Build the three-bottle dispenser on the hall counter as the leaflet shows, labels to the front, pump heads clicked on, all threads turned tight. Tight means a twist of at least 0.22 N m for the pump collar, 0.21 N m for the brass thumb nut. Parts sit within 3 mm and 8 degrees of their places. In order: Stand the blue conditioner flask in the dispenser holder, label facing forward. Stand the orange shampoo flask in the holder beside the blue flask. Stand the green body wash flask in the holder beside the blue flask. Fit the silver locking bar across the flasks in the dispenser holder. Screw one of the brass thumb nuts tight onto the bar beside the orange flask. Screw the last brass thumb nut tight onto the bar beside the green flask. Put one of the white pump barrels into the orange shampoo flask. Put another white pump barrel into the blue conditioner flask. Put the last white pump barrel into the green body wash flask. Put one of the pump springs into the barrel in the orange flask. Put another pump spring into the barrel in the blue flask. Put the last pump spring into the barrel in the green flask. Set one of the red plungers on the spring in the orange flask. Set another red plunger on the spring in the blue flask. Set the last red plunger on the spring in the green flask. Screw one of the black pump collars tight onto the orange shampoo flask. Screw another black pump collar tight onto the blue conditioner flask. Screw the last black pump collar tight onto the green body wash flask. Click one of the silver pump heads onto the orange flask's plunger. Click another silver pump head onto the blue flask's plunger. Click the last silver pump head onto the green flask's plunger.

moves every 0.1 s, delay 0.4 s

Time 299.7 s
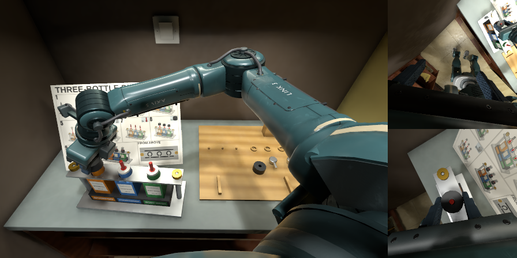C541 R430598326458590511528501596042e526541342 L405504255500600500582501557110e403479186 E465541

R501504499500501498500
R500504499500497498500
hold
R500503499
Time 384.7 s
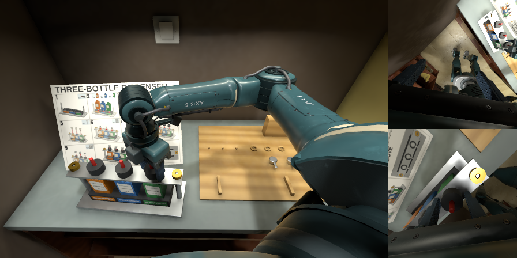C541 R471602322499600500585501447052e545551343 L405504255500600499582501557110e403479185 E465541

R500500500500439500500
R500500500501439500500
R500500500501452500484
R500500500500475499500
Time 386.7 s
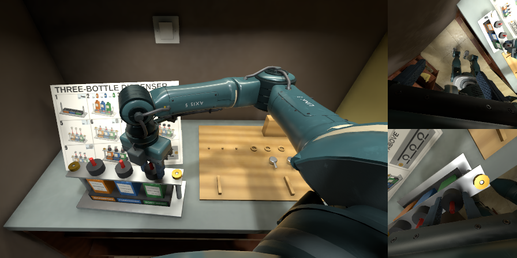C541 R471602322499600500584501446042e545552343 L405504255500600499582501557110e403479185 E465541

R500500500500562501500e502502500
R500500500499562501500
R499500500499562501500
R499500500500562501500
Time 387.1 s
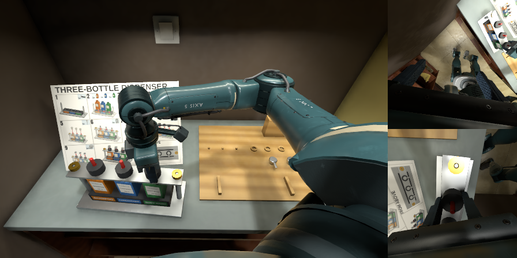C541 R471603322500600500502500400042e544554342 L405504255500600499582501557110e403479185 E465541

R499500499500562501500
R499500500500562501500
R499500500500562501500
R499500500500562501500
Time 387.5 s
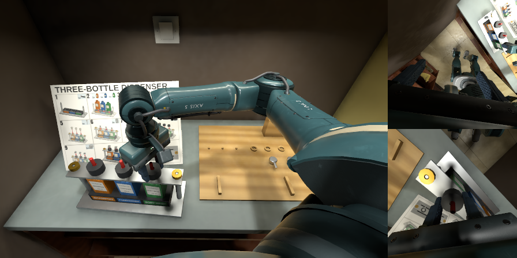C541 R471603322499600500424499435042e544556342 L405504255500600499582501557110e403479185 E465541

R500500500500561501500e501504499
R500500500500562501500
R500500500500549501500
R500500500500525501500
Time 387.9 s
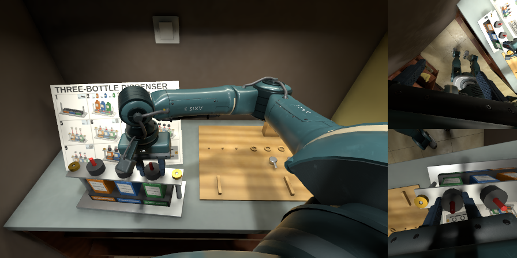C541 R471603322500600500401500517042e544559341 L405504255500600499582501557110e403479185 E465541

hold
hold
R499500500500500500510
hold
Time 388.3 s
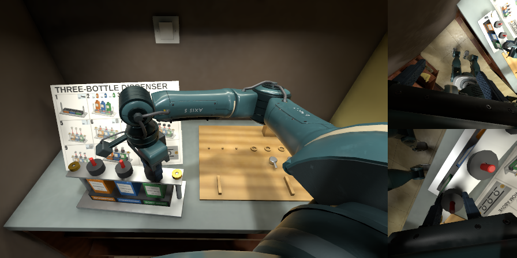C541 R471603322499600500440500580042e544560341 L405504255500600499582501557110e403479185 E465541

hold
hold
R501500500500496500500
R500500500500478500500
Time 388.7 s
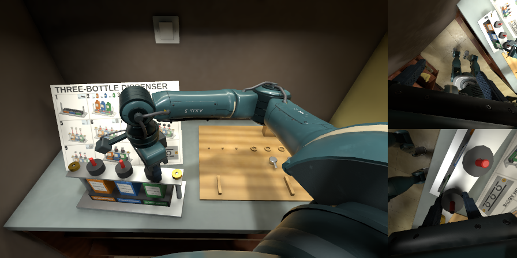C541 R471603322499600499441500581047e544560341 L405504255500600499582501557110e403479185 E465541

R500500500501459500500
R500500500501447500500
R500500500500445500500
R500500500500445500500
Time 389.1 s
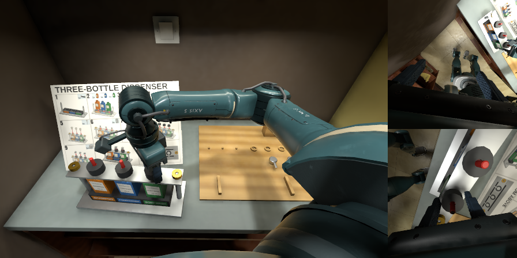C541 R471603322499600499437500578052e544560341 L405504255500600499582501557110e403479185 E465541

R500500500500445499500
R500500500500445499500
R500500500500445500500
R500500500500445500500
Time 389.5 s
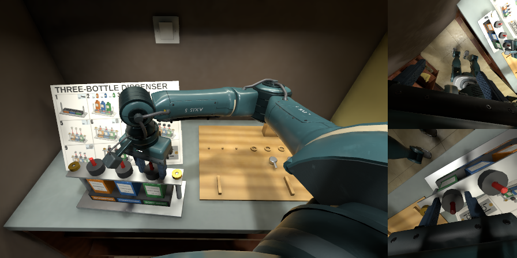C541 R471603322499600500401499516052e544558341 L405504255500600499582501557110e403479185 E465541

R501500500500445500500
R500500500500445500500
R500500500500445500500e502491502
R500500500500445500500
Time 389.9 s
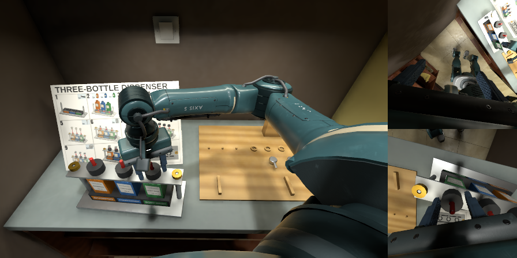C541 R471603322499600500419499441052e544556342 L405504255500600499582501557110e404479185 E465541

R500500500501445500500
R500500500500445500500
R500500500500449500485
R500500500500467500500
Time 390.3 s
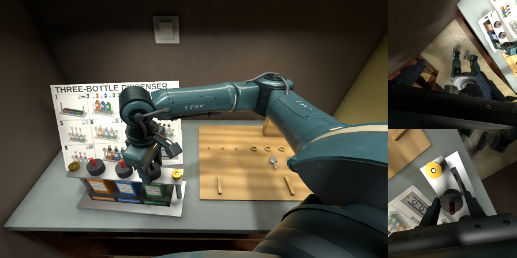C541 R471603322499600499475499403052e544554342 L405504255500600499582501557110e403479185 E465541

R500500500500486500500
hold
R500500500500504500500
R500500500500520500500
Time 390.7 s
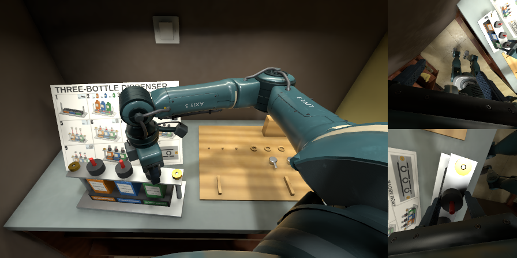C541 R471603322499600500549500413048e545552343 L405504255500600499582501557110e403479185 E465541

R500500500500537500500
R500500500500547500500
R500500500500549500500
R500500500500549500500
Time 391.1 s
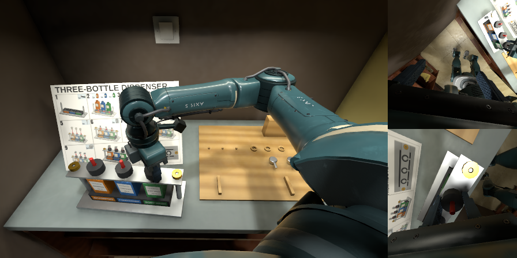C541 R471603322499600499558500418042e545552343 L405504255500600499582501557110e403479185 E465541

R500500500500548500500
R500500500500548500500
R500500500500546500500
R500500500500537500500e500500500
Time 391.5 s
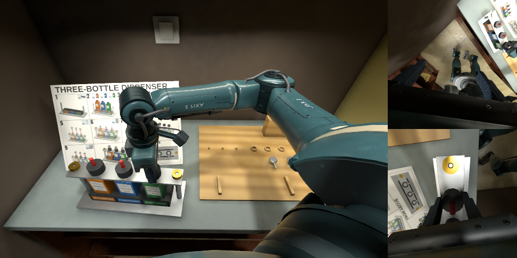C541 R471603322499600500493500400042e545554342 L405504255500600499582501557110e403479185 E465541

R500500499500526500500
R500500499500520500500
R500500500500518500500
R500500500499518500500
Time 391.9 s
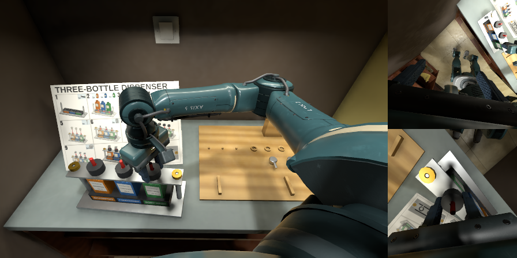C541 R471603322499600500438499421042e544556342 L405504255500600499582501557110e403479185 E465541

R500500500499518500500
R500500499500517500500
R500500499500517500500
R500500499500518501500
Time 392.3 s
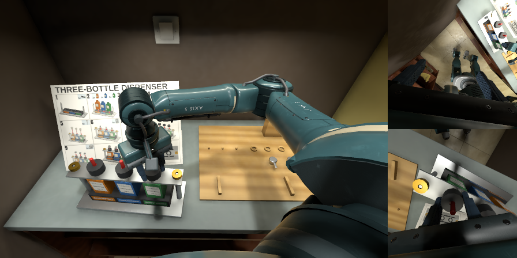C541 R471603322499600500414500448042e544556342 L405504255500600499582501557110e403479185 E465541

R500500500499518501500
R500500500499518500500
R500500500500497500500
hold
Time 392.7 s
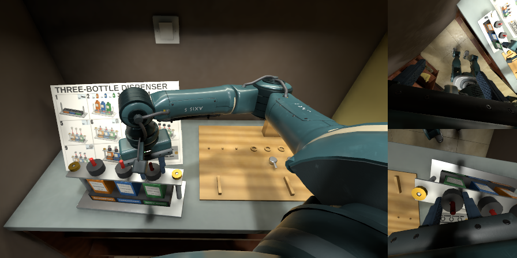C541 R471603322499600500404500471042e544557341 L405504255500600499582501557110e403479185 E465541

hold
hold
hold
R500500500501504500500
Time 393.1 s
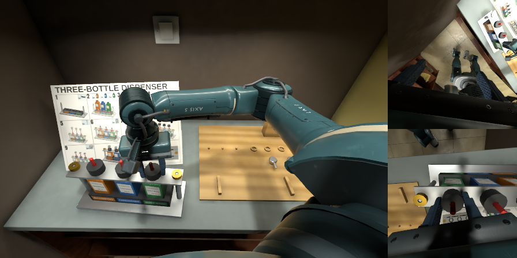C541 R471603322499600500402499483043e544557341 L405504255500600499582501557110e403479185 E465541

R500500500501508500500
R500500500500509500500
R500500500500509501500
R500500500500506500500
hold
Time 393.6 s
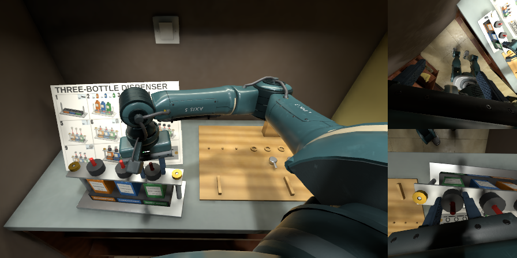C541 R471603322499600500402499479042e544557341 L405504255500600499582501557110e403479185 E465541

hold
hold
hold
R500500500500502500511
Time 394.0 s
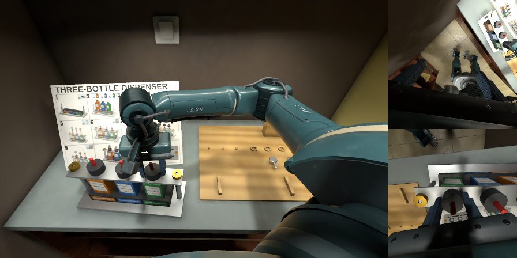C541 R471603322499600500401499489043e544558341 L405504255500600499582501557110e403479185 E465541

hold
hold
hold
hold
hold
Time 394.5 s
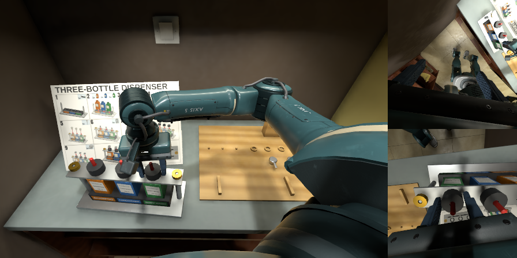C541 R471603322499600500400499490054e544558341 L405504255500600499582501557110e403479185 E465541

R500485500
R501469501
R506453503e502470505
R516450505500501500487e513459505
R535467512500502500500e538469501
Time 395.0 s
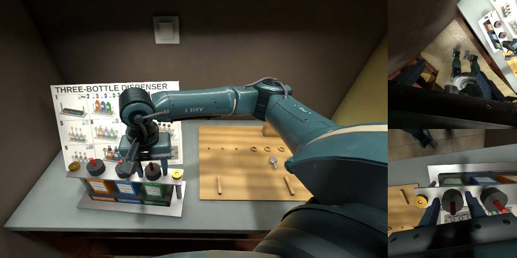C541 R471602322499600500400499491054e544557341 L405504255500600499582501557110e403479185 E465541

R552491518
R561510521499502500500
R561519521
R559524519500502499500
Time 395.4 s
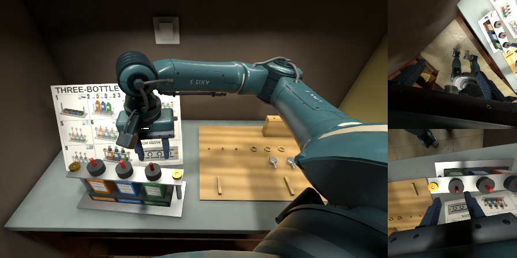C541 R479584325499600501400499492041e551544343 L405505255500600500582501557110e404479185 E465541

R559526519500502499500
R560527520500502499500
R559526520500502499500
R559526520
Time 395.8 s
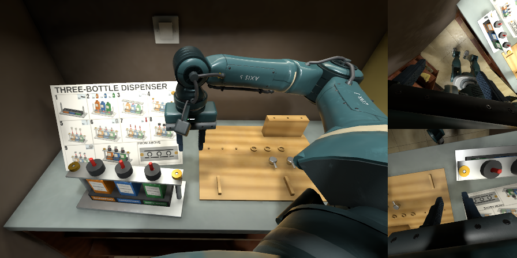C541 R500589332498600500400498494041e572545338 L405504255500600499582501557110e403479185 E465541

R558526520500502500500
R559527520500502500500
R559526519500502500500
R558525519
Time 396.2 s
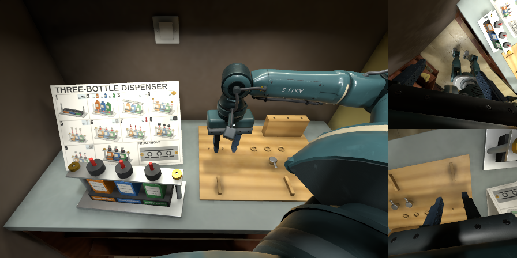C541 R527601341499600500400499497041e600542319 L405504255500600500582501557110e403479185 E465541

R555524519500502500500e512493480
R549523517
R542520514
R530516510500501499500
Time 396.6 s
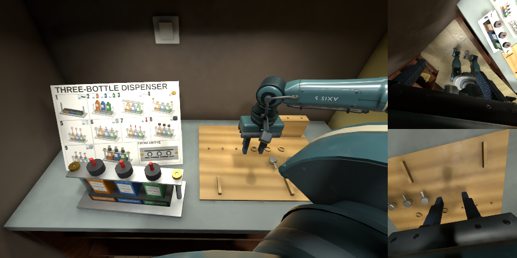C541 R549611349499600500400499500041e608537308 L405504255500600500582501557110e403479185 E465541

R519513507
R508508503
R503503501
hold
